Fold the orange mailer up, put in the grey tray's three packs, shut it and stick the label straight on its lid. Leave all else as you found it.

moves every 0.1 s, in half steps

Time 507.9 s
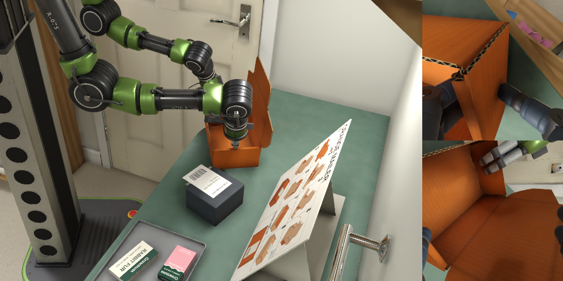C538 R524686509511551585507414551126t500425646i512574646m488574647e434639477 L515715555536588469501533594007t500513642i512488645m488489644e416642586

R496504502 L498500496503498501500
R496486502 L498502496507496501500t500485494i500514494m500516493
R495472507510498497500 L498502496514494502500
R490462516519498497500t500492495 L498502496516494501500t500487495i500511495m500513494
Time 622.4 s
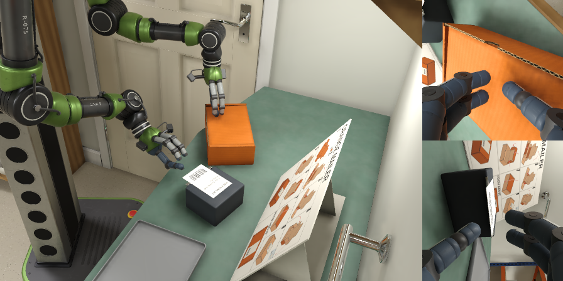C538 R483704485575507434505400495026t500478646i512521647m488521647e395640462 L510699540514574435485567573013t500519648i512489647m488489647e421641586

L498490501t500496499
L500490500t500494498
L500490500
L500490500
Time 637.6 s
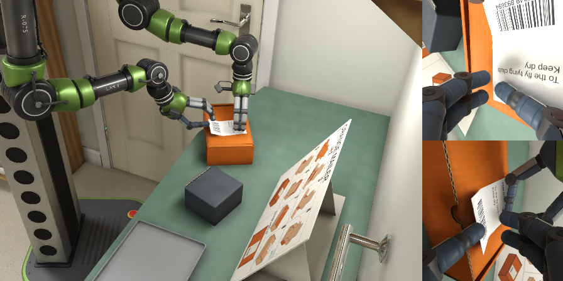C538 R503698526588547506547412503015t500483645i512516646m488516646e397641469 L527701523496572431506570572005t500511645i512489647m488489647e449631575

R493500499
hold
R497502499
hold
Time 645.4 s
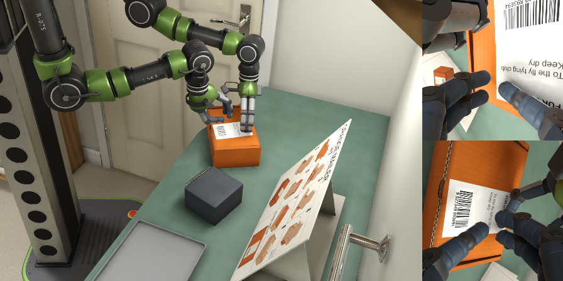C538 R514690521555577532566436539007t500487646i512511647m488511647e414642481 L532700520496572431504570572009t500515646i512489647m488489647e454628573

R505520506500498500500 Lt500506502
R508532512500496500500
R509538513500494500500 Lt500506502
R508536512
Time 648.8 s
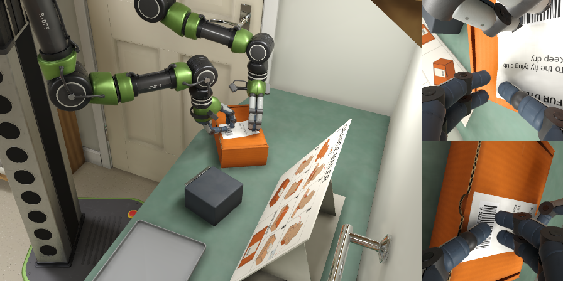C538 R517702523555576535564435541005t500489645i512511647m488511647e416642482 L538699521495572431503570572009t500515646i512489647m488489647e461623572

Lt500490496
Rt500474506
Lt500490496
L511492499t500499497i500491500m500491500
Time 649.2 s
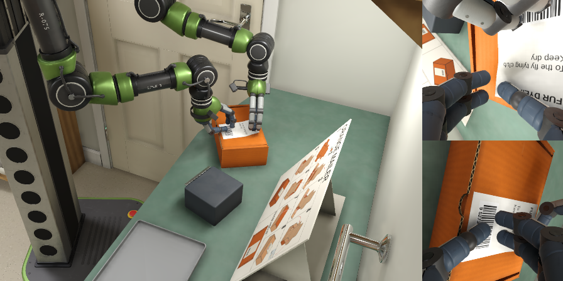C538 R517701523555576535564435541005t500489645i512511647m488511647e416642482 L538699521495572431503569572008t500514646i512489647m488489647e462623572

L507496496t500510497i500483500m500483500
Rt500473506 L504500496t500519498i500475500m500475500
L503506496t500531499i500472500m500472500
L500510500t500538499i500471500m500471500
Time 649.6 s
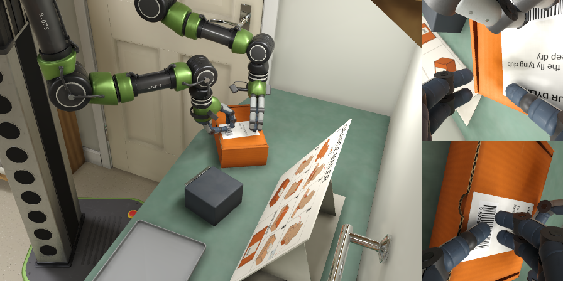C538 R517701523555576535564435541006t500489645i512511647m488511647e416642482 L539699519496572430504570571040t500524643i512467647m488467647e462622572

Rt500473505 L493518499t500542500i500475500m500475500
Rt500473505 L491522500503500501500t500545498
L491524500505500502500t500548497
Rt500473505 L492524497507500501500t500553494
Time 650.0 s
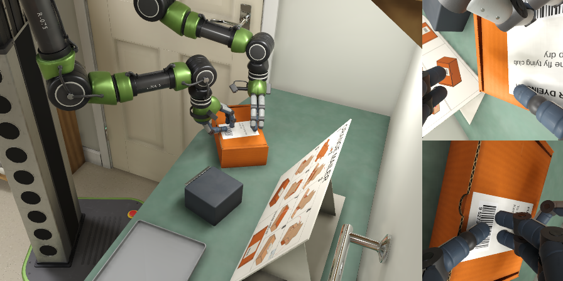C538 R517701523556575535563434541006t500488645i512511647m488511647e417641482 L539698518497572431504570572070t500530642i512444647m488444647e462622571

L492524497508500503500t500556493
Rt500472505 L492526497508500503500t500555492
L493528499508500503500
L493530499508500503500t500551490
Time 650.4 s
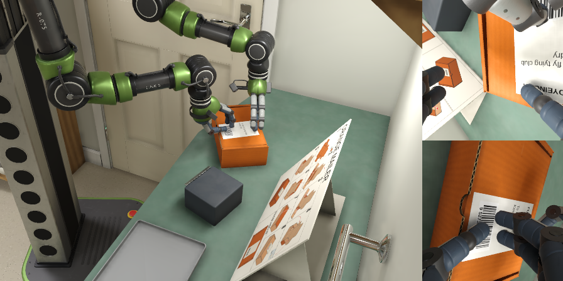C538 R517701523556575535563434541006t500488645i512511647m488511647e417641482 L539696516498576435505565575080t500539645i512442647m488442647e462622569

L493532499506498504500t500551489
L493532499506498504500t500550488
L494532501506500504500
L493534499506500504500
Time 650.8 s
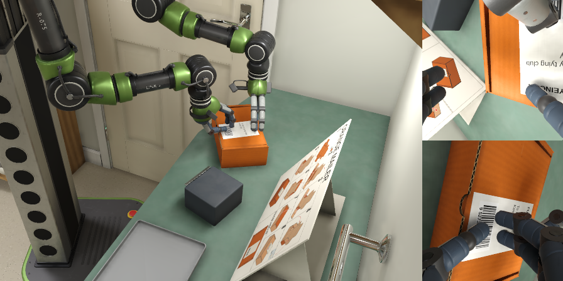C538 R517701523556575535563434541006t500488645i512511647m488511647e417642482 L539695515499579439505561579086t500545645i512442647m488442647e462621567

L494532501504500504500t500546488
L494532501504500504500
Rt500472505 L494532501504500504500
L494532501504500504500
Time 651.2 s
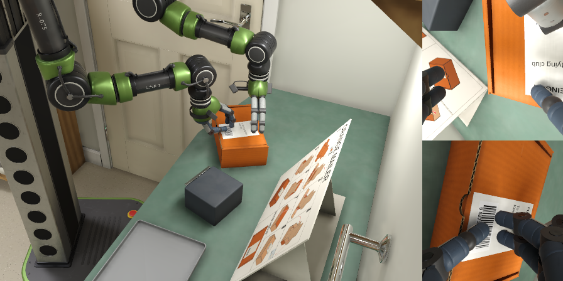C538 R517701523556575535563434541006t500488645i512511647m488511647e417642482 L539695513499582442504558582091t500550645i512442647m488442647e463619565

L494532501504500503500
L494532501504500503500
L494532501504500503500
L494532501504500503500
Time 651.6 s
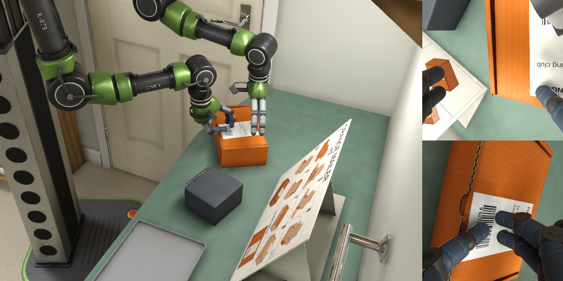C538 R517701523556575535563434541006t500488645i512511647m488511647e417642482 L539694511499585447504553584096t500556645i512442647m488442647e464618562

L494530501504500503500
Rt500471505 L495530503504498503500t500533489
L495530503502498504500
L495530503502500504500t500530490
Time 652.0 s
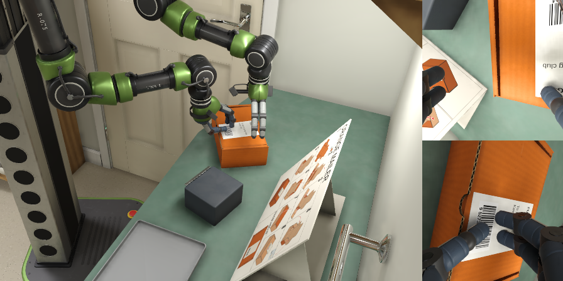C538 R517701523556575535563434541006t500488646i512511647m488511647e417642482 L539694509500587451504549587102t500561644i512442647m488442647e465616560

L495528503502500504500t500528491
L495528503502500504500t500526492
L495528503502500504500t500524492
L495528503502500504500t500522493
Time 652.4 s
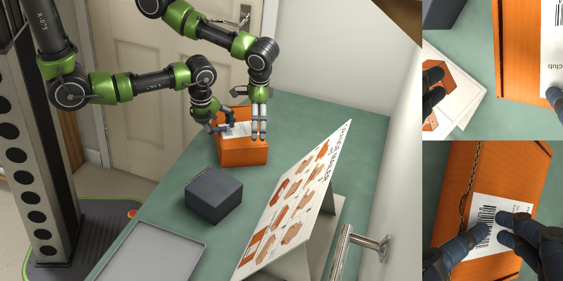C538 R517701523556575535563434541007t500488646i512511647m488511647e417642482 L539694507500589454503546589106t500565644i512442647m488442647e466614557

L495528503504500503500t500519493
Lt500517494
L495526507t500515495
Lt500513496
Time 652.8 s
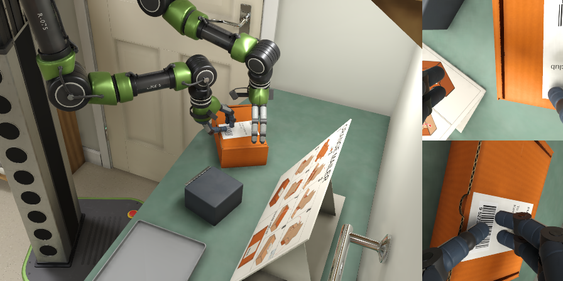C538 R517701523555576535563434541007t500488646i512511647m488511647e417642482 L539695506500591458503542591109t500568644i512442647m488442647e468611555

Lt500511497
Lt500509497
Lt500508498
L494518510t500507498
L495510509t500506499
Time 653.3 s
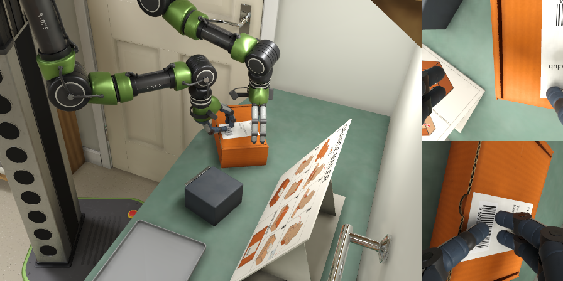C538 R517701523555576535563435541007t500488646i512511647m488511647e417642482 L539695507500591459503541591107t500566644i512442647m488442647e467611555

L495502507t500505499
L495492507t500504499
L496482504t500502499
L498468505490498503500t500499500
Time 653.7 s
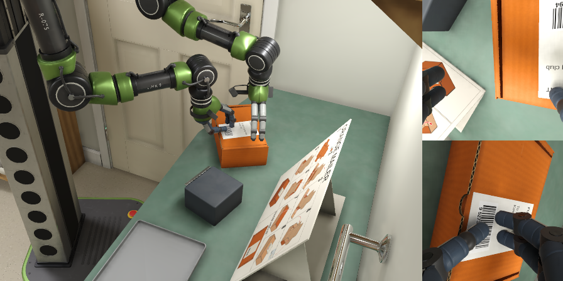C538 R517701523555576535564435541007t500488646i512511647m488511647e416642482 L538693507499590457503543590110t500569643i512442647m488442647e466614556

L500460504487498502500t500492502
L500456504487498502500t500491502
L500464504489500501500
L499478503
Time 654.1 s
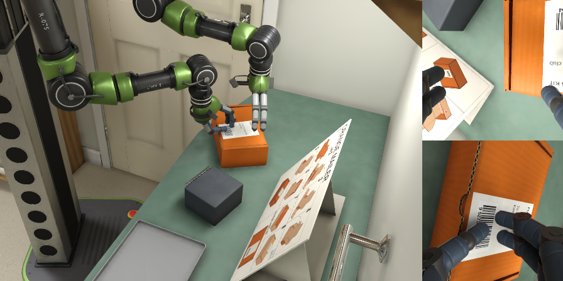C538 R517701523555576535564435541007t500488646i512511647m488511647e416642482 L538686508499587451502549587101t500560645i512442647m488442647e463617560

Lt500498500
hold
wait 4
L503502501
hold
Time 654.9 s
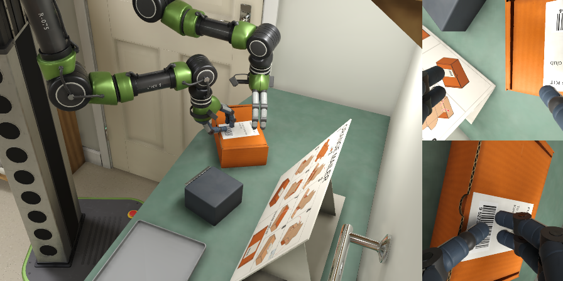C538 R517701523555576535564435541007t500488645i512511647m488511647e416642482 L538686508498587450502550587100t500559645i512442647m488442647e463618560

hold
hold
R495516498
R495510498
R495504498
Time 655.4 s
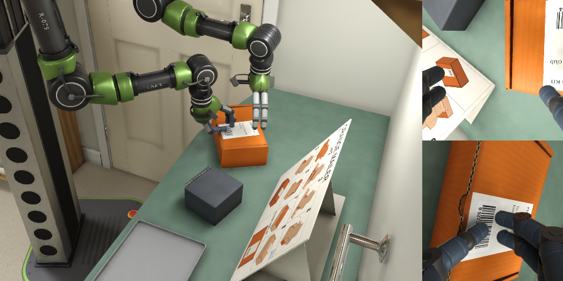C538 R517701523555576535564435541008t500486646i512511647m488511647e416642482 L539686508498587450502550587100t500559645i512442647m488442647e463618560

R495498498t500473504 L498500501
R494496496
R494494496t500478503
R492492497t500483503
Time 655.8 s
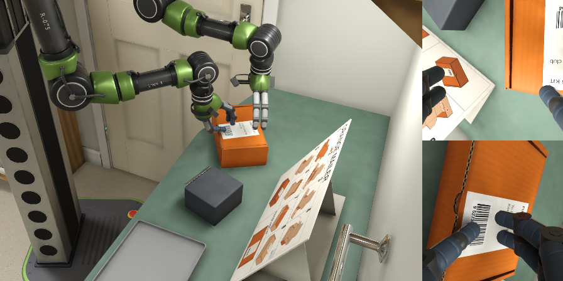C538 R517699523555576535564435541018t500477648i512511647m488511647e416642482 L539686508498587450502550587100t500559645i512442647m488442647e463618560

R493488499t500487502
R493484499t500493502
R492480497t500498501
R479474490t500505500
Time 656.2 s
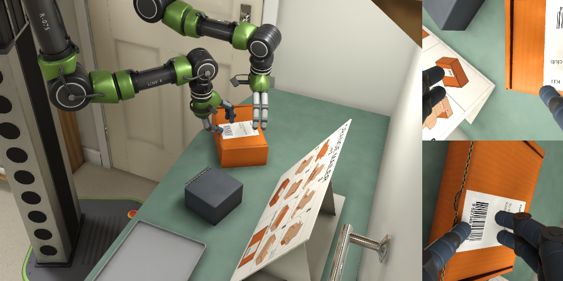C538 R516696523554577534565436541027t500467650i512511647m488511647e416642482 L539686508498587450502550587100t500559645i512442647m488442647e463618560

R463468480t500516497 L493500504
R441468467501502497500t500517496 L476498514497500499500
R426468454504504494500t500514496 L454498525493500499500
R414470444506506490500 L439504530
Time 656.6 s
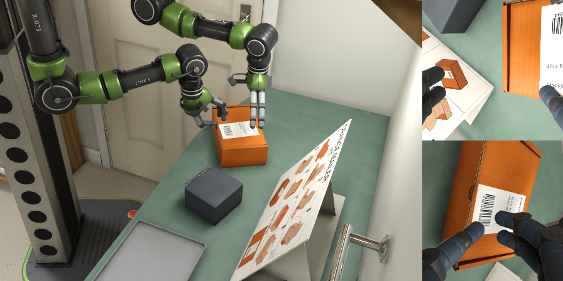C538 R508691518555576534564435540010t500484647i512511647m488511647e406642478 L536686510498586449502551586100t500559645i512442647m488442647e459622563

R410472440509508487500 L436514528
R408474436508510485500 L453528519
R414476440508508485500 L478540509
R439484459505506488500 L495538503
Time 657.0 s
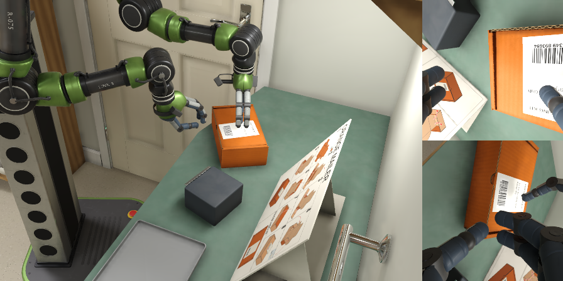C538 R493686507563569535561428534007t500487646i512511647m488511647e385639473 L527690513499585447502553585100t500559645i512442647m488442647e451628567

R470492479 L499530503
L501520502
L499516503
L498516501
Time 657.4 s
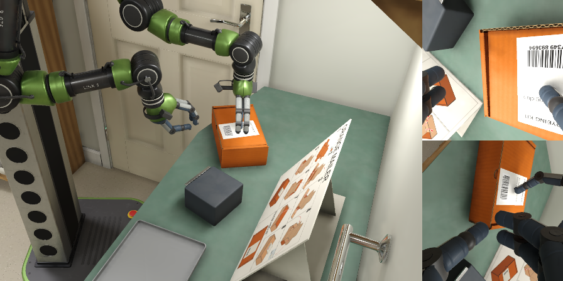C538 R489685504565567535559426532007t500487646i512511647m488511647e379637473 L527694513498585447502553585099t500558645i512442647m488442647e451628567

L496516500
L497516499t500502500
Lt500503500
Lt500504500
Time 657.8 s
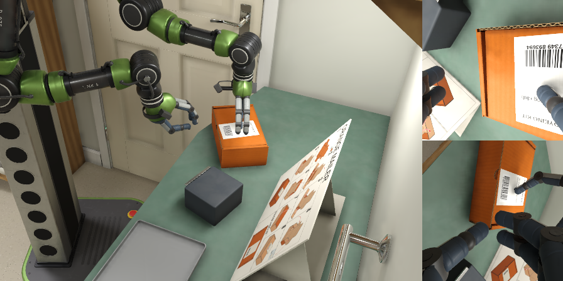C538 R489685504565567535559426532007t500487646i512511647m488511647e379637473 L527695513499586449502551586097t500556645i512442647m488442647e452627566

Lt500505500
Lt500506500
hold
Lt500507500
Rt500497500i500504500m500504500 Lt500507500
R496496500t500488500i500512500m500512500 L497508499t500508500
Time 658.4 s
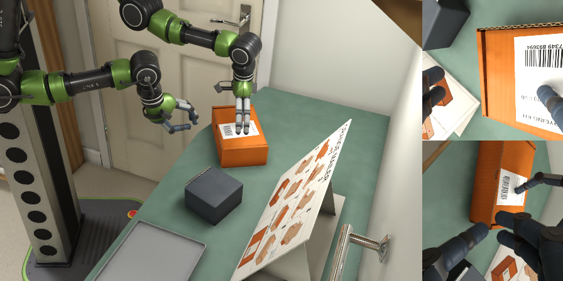C538 R489685504565567535559426532008t500487646i512512647m488512647e379637473 L527695513499586449502551586097t500557646i512442647m488442647e452627566

R493494499t500480500i500520500m500520500 L497504499t500508499
R488494499t500475500i500523500m500523500 L497500499t500508499
R488494499i500520500m500520500 L496496500
R487494500 L496492502t500507499
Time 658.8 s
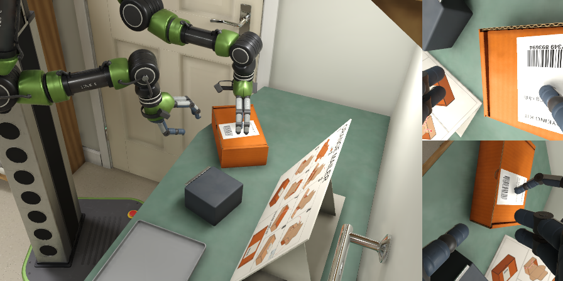C538 R488684504565567535559426532054t500463646i512534647m488534647e377636473 L527694513499586449502552586100t500560646i512442647m488442647e452628566

R487492500 L497486504
R485490501t500498500 L497482504t500504499
R485490501 L496476502t500498500
R485492501 L496474502t500495500
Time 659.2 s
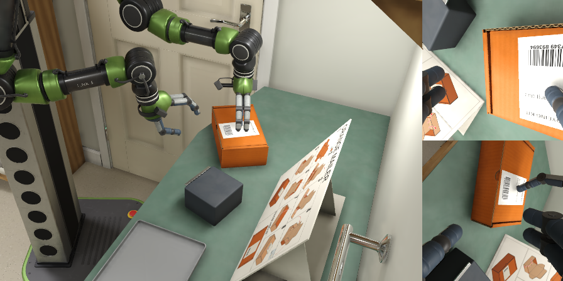C538 R486683503565567535559426532064t500459646i512540647m488540647e375636472 L527692513499585447502553585106t500565645i512442647m488442647e451628567

R487492500 L498470510498500501500t500495500
R487492500 L501456542496498500500t500496500
R488492499 L503440579493496499500
R491496500 L503440610491496500500
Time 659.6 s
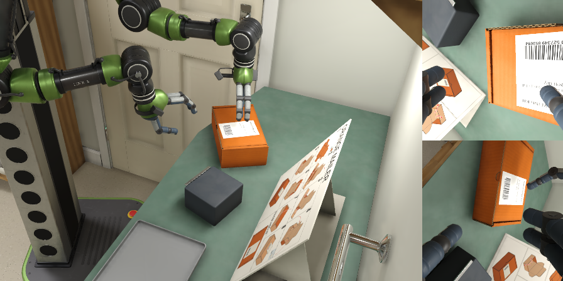C538 R484681503565567535559426532064t500459646i512540647m488540647e373635472 L528684519499584446501554584100t500559645i512442647m488442647e449630570

L505452627491496500500
L509468634491496500500
L509476636491494500500
L509482636491494500500
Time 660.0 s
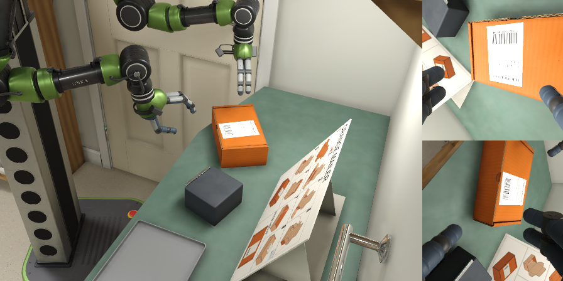C538 R483681503565567535559426532064t500459646i512540647m488540647e373635472 L529677541501581441499559581100t500559645i512442647m488442647e445633580

L509484636491494500500
L509486634492496502500
L508486628492496502500
L504490589
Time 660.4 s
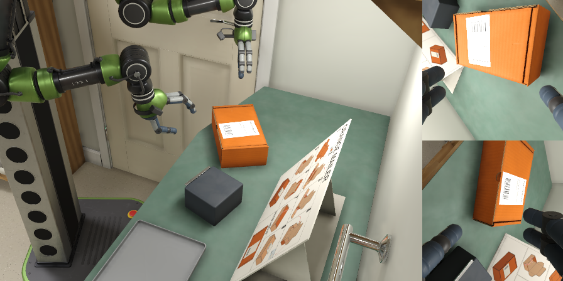C538 R483681503565567535559426532064t500459646i512540647m488540647e373635472 L531675564503577437496563577100t500559645i512442647m488442647e445634588

L501494547497498499500
hold
hold
L499498498
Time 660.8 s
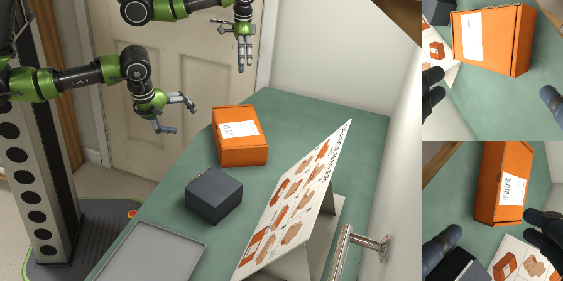C538 R483681503565567535559426532064t500459646i512540647m488540647e373635472 L531674570503576436496564576100t500559645i512442647m488442647e445634590

hold
hold
R496498502 L498498501
hold
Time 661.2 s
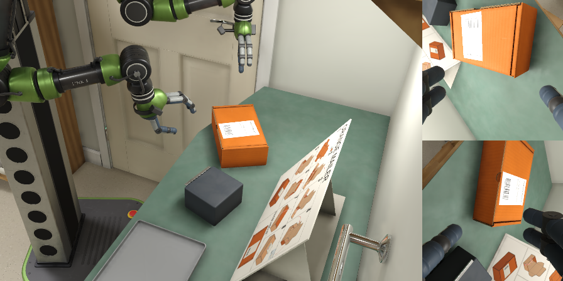C538 R483681503565567535559426532064t500459646i512540647m488540647e373635472 L531674570503577436496564576100t500559645i512442647m488442647e445634590

hold
hold
L497498499
hold
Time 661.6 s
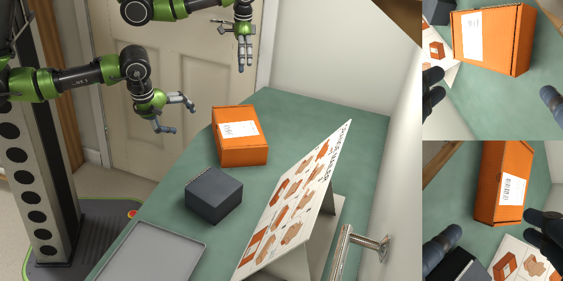C538 R483681503565567535559426532064t500459646i512540647m488540647e373634472 L531674570503577436496564576100t500559645i512442647m488442647e445634590

hold
hold
hold
hold
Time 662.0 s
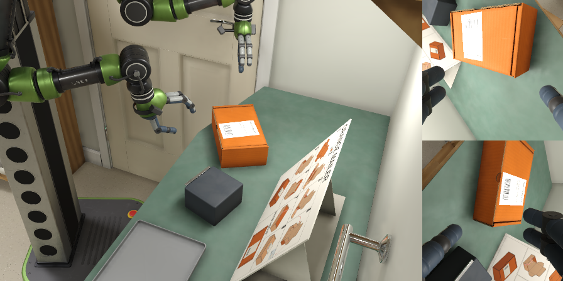C538 R483681503565567535559426532064t500459646i512540647m488540647e373634472 L531674570503577436496564576100t500559645i512442647m488442647e445634590

done
